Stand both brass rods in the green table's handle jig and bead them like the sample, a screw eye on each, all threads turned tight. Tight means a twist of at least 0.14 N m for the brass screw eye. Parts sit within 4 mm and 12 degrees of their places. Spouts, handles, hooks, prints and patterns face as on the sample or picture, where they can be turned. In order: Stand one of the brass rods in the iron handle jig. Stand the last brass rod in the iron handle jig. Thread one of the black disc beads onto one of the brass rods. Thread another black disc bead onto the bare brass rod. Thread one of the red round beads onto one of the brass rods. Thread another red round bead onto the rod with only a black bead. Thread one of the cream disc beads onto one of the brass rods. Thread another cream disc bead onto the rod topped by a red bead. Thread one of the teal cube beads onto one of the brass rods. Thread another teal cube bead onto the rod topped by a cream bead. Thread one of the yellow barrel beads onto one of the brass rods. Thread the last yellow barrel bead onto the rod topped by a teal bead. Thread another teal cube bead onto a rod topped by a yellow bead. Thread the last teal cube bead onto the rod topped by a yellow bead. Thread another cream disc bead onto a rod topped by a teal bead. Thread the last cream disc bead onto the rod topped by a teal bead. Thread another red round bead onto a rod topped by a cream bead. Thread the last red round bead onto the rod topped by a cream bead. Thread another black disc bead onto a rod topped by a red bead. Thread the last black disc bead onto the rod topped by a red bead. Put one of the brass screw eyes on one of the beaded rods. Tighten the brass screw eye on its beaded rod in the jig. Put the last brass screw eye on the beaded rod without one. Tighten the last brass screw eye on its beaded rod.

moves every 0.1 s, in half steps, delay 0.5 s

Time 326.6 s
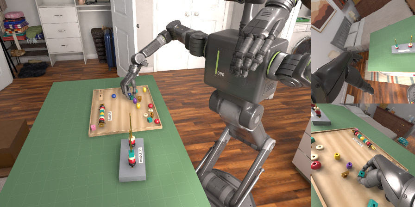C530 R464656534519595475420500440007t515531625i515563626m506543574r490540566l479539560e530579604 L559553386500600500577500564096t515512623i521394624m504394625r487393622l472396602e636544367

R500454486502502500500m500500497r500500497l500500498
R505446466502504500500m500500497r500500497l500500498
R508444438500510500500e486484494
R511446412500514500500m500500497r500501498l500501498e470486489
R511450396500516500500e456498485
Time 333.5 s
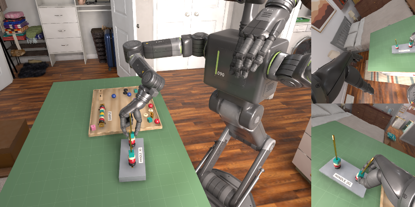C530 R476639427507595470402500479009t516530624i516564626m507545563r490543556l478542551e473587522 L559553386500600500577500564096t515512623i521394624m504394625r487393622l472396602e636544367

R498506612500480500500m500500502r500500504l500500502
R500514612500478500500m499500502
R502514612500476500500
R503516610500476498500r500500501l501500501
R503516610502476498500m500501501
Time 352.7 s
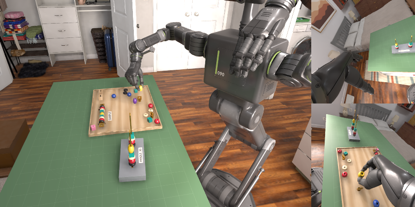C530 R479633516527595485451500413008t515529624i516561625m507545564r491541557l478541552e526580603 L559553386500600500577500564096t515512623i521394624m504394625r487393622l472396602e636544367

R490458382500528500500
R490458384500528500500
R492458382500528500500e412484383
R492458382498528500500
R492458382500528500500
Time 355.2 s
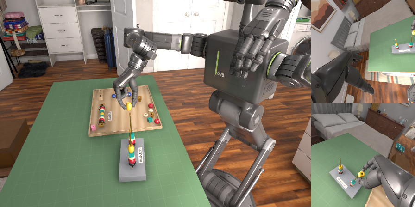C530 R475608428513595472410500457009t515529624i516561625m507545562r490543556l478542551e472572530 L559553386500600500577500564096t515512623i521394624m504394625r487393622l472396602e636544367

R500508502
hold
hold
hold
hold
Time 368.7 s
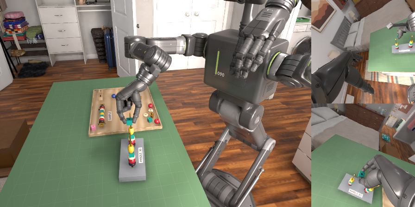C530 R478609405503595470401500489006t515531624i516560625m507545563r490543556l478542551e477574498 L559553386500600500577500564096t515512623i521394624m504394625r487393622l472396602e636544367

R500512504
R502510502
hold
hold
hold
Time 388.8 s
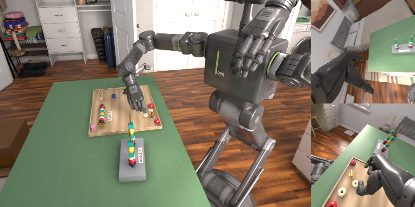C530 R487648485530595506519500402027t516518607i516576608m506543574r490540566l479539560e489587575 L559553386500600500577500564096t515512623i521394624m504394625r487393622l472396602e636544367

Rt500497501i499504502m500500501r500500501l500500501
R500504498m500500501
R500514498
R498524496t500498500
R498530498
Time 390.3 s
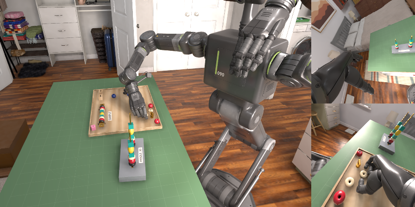C530 R488661489530595506519500402022t517521606i517572608m506543574r490540566l479539560e491588577 L559553386500600500577500564096t515512623i521394624m504394625r487393622l472396602e636544367

Rt500503500i500495500
Ri500495500
Rt500502500i501495500
Rt501503500i501495500
Rt500500499i500499499
Rt500501499i500498498m500500498r500500498l500500498
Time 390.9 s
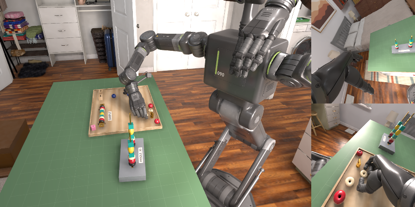C530 R488661490530595506519500402016t517525606i517568608m506543574r490540566l479539560e491588577 L559553386500600500577500564096t515512623i521394624m504394625r487393622l472396602e636544367

Rm500500497r500500497
R500496498t500503499i500497499m500500497l501500497
R500480498m500500497r500500497
R498460496m500500497l500501498
R491442480500508500500r500501498
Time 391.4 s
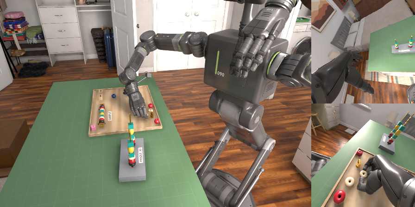C530 R488661490530595506519500402012t517526607i518564609m506543574r490540566l479539560e491588577 L559553386500600500577500564096t515512623i521394624m504394625r487393622l472396602e636544367

R483432457500516500500
R474428431500524500500e479496473
R469430415500530500500e469500457
R467430405500532500500e466500451
R467432405500534500500
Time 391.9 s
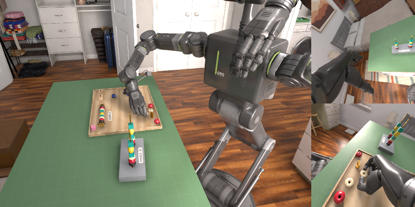C530 R488657489530595506519500402011t518528607i517564608m506543569r490540562l479539556e491587578 L559553386500600500577500564096t515512623i521394624m504394625r487393622l472396602e636544367

R465430405498534500500
R467430407498534500500
R467430407500534500500
R467430407500534500500
R467432407500536500500e470478421
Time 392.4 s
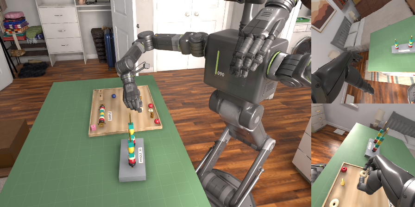C530 R482641474531595500499501400011t518528607i517564608m506543568r490541561l478540555e486587571 L559553386500600500577500564096t515512623i521394624m504394625r487393622l472396602e636544367

R467432407500536502500e475474419
R471434405500536502500e477468409
R477440401498536500500e481470403
R497460396500536500500
R517480392500536500500t499502499i501495498l500500499
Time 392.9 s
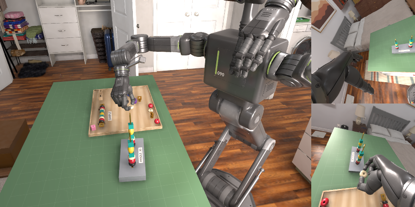C530 R473625451530595492472501404011t518528607i517565608m506543568r490541561l478540555e478586555 L559553386500600500577500564096t515512623i521394624m504394625r487393622l472396602e636544367

R535498395500532502500m500501499r499500499
R539510405498528502500i501494498m500501498r499501498
R534512423498518502500t499503498m500501498l500501498
R524510443t500502498i501495498
R513506470i501496498l501500500
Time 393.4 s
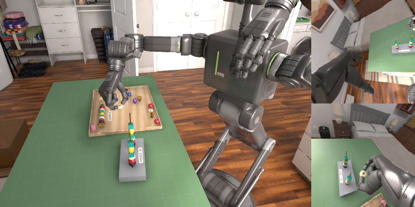C530 R467610427526595483445501417011t518528607i517565608m506543568r490541561l478540555e472579533 L559553386500600500577500564096t515512623i521394624m504394625r487393622l472396602e636545367

R504502490t500501499m500499501r500500501
Rt499501499r500499501
Rl500500501
hold
hold
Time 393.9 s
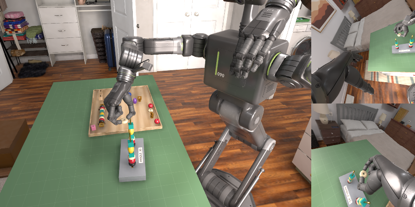C530 R474612405522595479430500428012t517528607i518564609m506545566r490542559l478541553e473578512 L559553385500600500577500564096t515512623i521394624m504394625r487393622l472396602e636544367

hold
R502498504
hold
hold
hold
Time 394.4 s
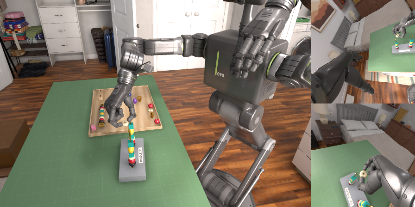C530 R475612403522595478430500429011t517527607i518564608m506544567r490541560l478540554e473578510 L559553386500600500577500564096t515512623i521394624m504394625r487393622l472396602e636544367

R510500492e502492492
R521500483
R523502479
R516506487
R508510494
R504510500
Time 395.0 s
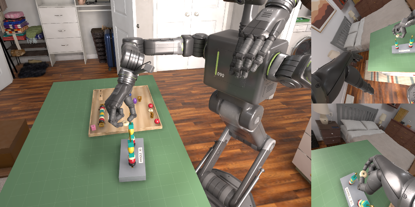C530 R475612403522595478430500428011t517527607i518564608m506544567r490541560l478541554e473578510 L559553386500600500577500564096t515512623i521394624m504394625r487393622l472396602e636544367

R500512504
R500512504
R500510502
R500502502
hold
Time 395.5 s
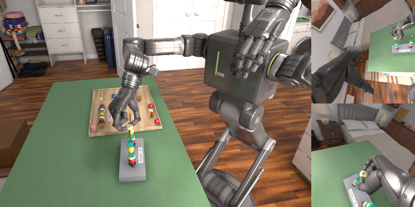C530 R479614399522595479430500428011t517527607i518564608m506544567r490541560l478541554e474578506 L559553385500600500577500564096t515512623i521394624m504394625r487393622l472396602e636544367

hold
hold
hold
R498498504
hold
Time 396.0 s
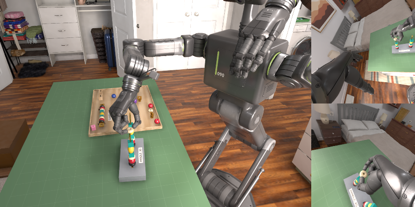C530 R479616399522595478430500428011t517527607i518564608m506544567r490541560l478541554e474579506 L559553386500600500577500564096t515512623i521394624m504394625r487393622l472396602e636544367

hold
hold
R500516502
R500534502
R500546504
R500542504
R500528502
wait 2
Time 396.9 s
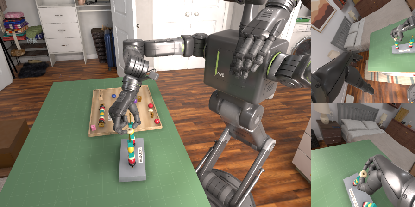C530 R479618400522595478430500428011t517527607i518564608m506544567r490541560l478541554e474580506 L559553386500600500577500564096t515512623i521394624m504394625r487393622l472396602e636544367

Rt501502499m500500501
hold
R500498504t500501499i500498499
R500500504t499500500i500500501m500500499
R500502504t499499500i500501500
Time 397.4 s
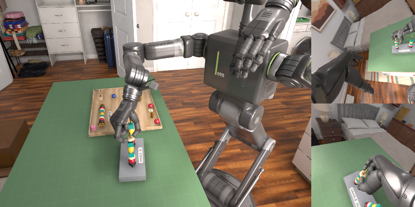C530 R479625399522595478430500428011t517527607i518564608m506544567r490541560l478541554e474584507 L559553386500600500577500564096t515512623i521394624m504394625r487393622l472396602e636544367

R500504502t499498500i500502500
R500504502t499495500i499506499m500500502r500500502l500500501
R500504502t499493500i499509499m500500504l501499503
R490494512t500495500m500500505r500500503l501498503
R473476529i499503500m500500504l501499503e493482528
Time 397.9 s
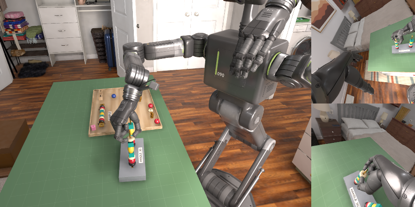C530 R479626400522595478430500428011t517528607i518564609m506544568r490541560l478541554e474584507 L559553386500600500577500564096t515512623i521394624m504394625r487393622l472396602e636544367

R461448541500496500500m500500503r500500502
R461424541500486500500r500500502l500500502
R477420545500476498500
R494430560500466500500r500499501
R509456584500462500500r500499501
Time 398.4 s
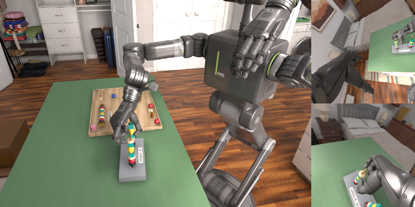C530 R478626400522595478430500429023t516520607i517573608m506543572r490541563l479539557e474585507 L559553385500600500577500564096t515512623i521394624m504394625r487393622l472396602e636544367

R517478605500460500500
R518492617500462498500
R520498621500460498500
R520500621500460498500e515506603
R522504621502460500500
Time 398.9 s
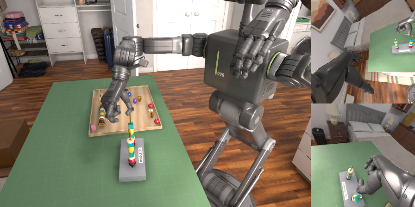C530 R472610412525595483443500418023t517520607i516573608m506543574r490540565l478539560e472578518 L559553385500600500577500564096t515512623i521394624m504394625r487393622l472396602e636544367

R522510619502460500500
R522522615502460498500
R520536611500460498500
R519550607502460498500
R517562601502460500500
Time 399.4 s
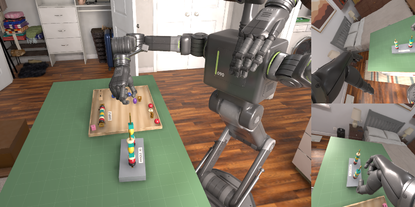C530 R477609440529595491472499404023t517520607i516573608m506543574r490540566l478539560e474580541 L559553386500600500577500564096t515512623i521394624m504394625r487393622l472396602e636544367

R517570595502460500500
R517574591500460500500
R517574591500460498500
R517574593502462498500
R517574593502462500500
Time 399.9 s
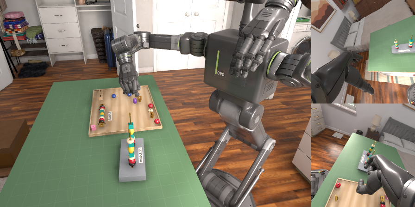C530 R482616467530595501505500400023t517520607i516573608m506543574r490540566l478539560e481583563 L559553386500600500577500564096t515512623i521394624m504394625r487393622l472396602e636544367

R517574589500462500500
R515574585500462500500
R512572570500470500500
R509568544502480500500
R503552520
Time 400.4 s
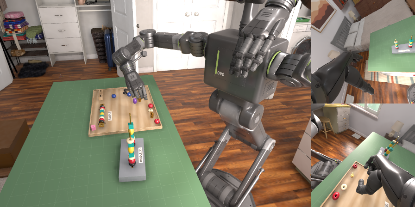C530 R487634489529595511536500407023t517520607i516573608m506543574r490540566l478539560e489584576 L559553386500600500577500564096t515512623i521394624m504394625r487393622l472396602e636544367

R502528504500496500500
hold
hold
R500498500
R498500500
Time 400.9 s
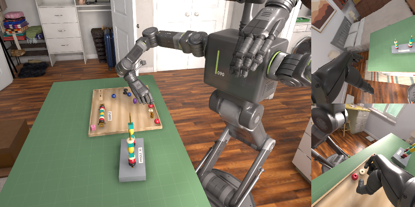C530 R490651506526595518557500418023t517520607i516573608m506543574r490540566l478539560e494584581 L559553386500600500577500564096t515512623i521394624m504394625r487393622l472396602e636544367

R498512498
R500524496
R500526496
R500520498
R500512500
R500508500
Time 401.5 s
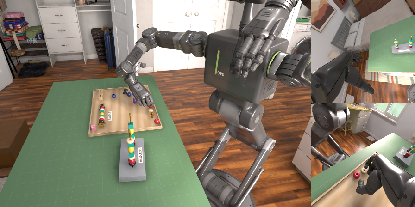C530 R490654507525595518558500418023t517520607i516573608m506543574r490540566l478539560e493585581 L559553386500600500577500564096t515512623i521394624m504394625r487393622l472396602e636544367

R494504502
R488502506
R484500507
R486498510
R490498506
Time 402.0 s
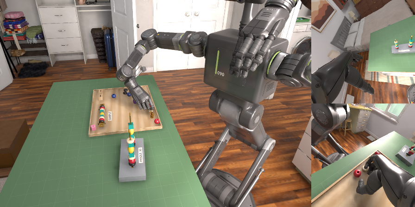C530 R490659506525595518558500418023t517520607i516573608m506543574r490540566l478539560e493586580 L559553386500600500577500564096t515512623i521394624m504394625r487393622l472396602e636544367

hold
hold
hold
hold
hold
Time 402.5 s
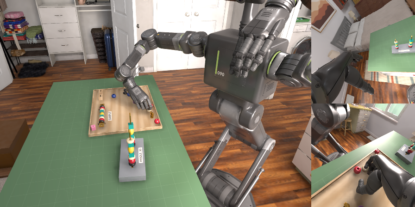C530 R488659508525595518558500418023t517520607i516573608m506543574r490540566l478539560e493586579 L559553386500600500577500564096t515512623i521394624m504394625r487393622l472396602e636544367

R500500498
R500502496
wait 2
R500500498
hold
Ri500501500
R500496500
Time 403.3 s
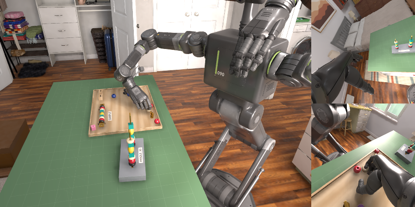C530 R487659508525595517558500418023t517520607i517573608m506543574r490540566l478539560e492587579 L559553386500600500577500564096t515512623i521394624m504394625r487393622l472396602e636544367

R500490500
R502474496500496500500
R504460490500492500500
R513466478500488500500
R521486469502486500500
R521500473502488500500e483508477
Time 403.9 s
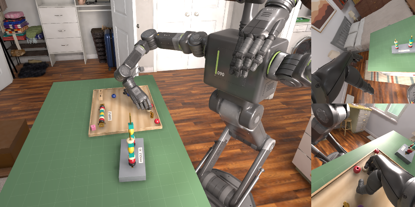C530 R487659508525595518558500419023t517520607i517574607m506543574r490540566l478539560e492587579 L559553386500600500577500564096t515512623i521394624m504394625r487393622l472396602e636544367

hold
R502500496
hold
hold
R498510498
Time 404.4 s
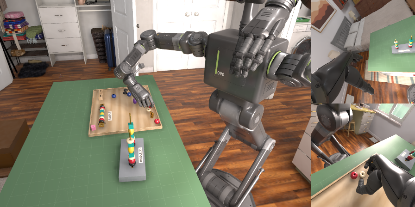C530 R490654504524595520564500423024t517520607i517574607m506543574r490540566l478539560e491587578 L559553386500600500577500564096t515512623i521394624m504394625r487393622l472396602e636544367

R498520498
R500528498
R500528498
R500524498
R500518500
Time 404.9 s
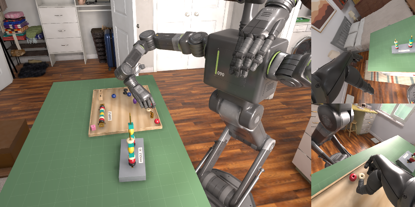C530 R491654503523595520566500424024t517520607i517574607m506543574r490540566l478539560e490587576 L559553386500600500577500564096t515512623i521394624m504394625r487393622l472396602e636544367

R500508500
hold
hold
Rt500504499i500497500
Rt500506499i500495500
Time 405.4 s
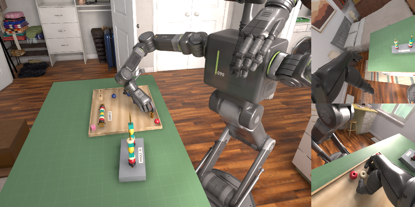C530 R491660502523595520565500424024t517520607i517574607m506543574r490540566l478539560e489589575 L559553386500600500577500564096t515512623i521394624m504394625r487393622l472396602e636544367

hold
Ri501495500
Ri501495500
Rt501501500i501495500
Rt501502500i500495500
Rt500503500i500495500
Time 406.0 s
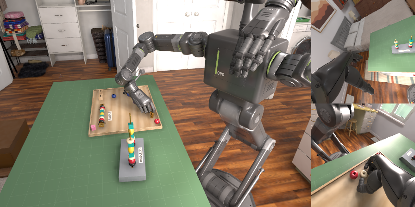C530 R491661502523595520565500424017t517524606i517570607m506543574r490540566l478539560e489589575 L559553386500600500577500564096t515512623i521394624m504394625r487393622l472396602e636544367

Rt499500500i500499500
Rt500502499i501497498m500500498r500501498l501501498
R500498500t500503499m500500497r500500497
R500482500t501504498i501496498m500500497r500500497l501500497
R498464496m500500497r500500497l500500498
